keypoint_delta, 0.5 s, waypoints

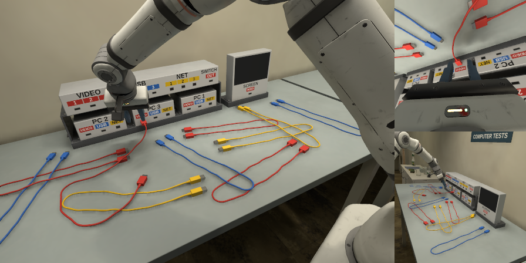R -210 311 599, -6 87 49, -99 0 -12, 34. Camera 412, -2 53 85, 100 5 0

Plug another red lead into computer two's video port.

R430498475555508440567508503
